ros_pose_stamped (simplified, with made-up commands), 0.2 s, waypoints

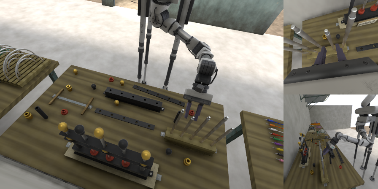R 872 311 1012, 70 0 -71, 0 -100 0, 32. Base. Camera 1247 164 1556, -61 -15 -78, -30 95 5
pose: {position: {x: 0.8722, y: 0.3110, z: 1.0121}, orientation: {x: -0.926, y: -0.001, z: -0.378, w: 0.001}}
gripper: {position: 0.0318}
base: {forward: 0.0000, left: 0.0000, turn_left: 0.000}

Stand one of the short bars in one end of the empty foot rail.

pose: {position: {x: 0.8784, y: 0.3107, z: 1.0026}, orientation: {x: -0.926, y: -0.001, z: -0.378, w: 0.001}}
base: {forward: 0.0000, left: 0.0002, turn_left: 0.000}
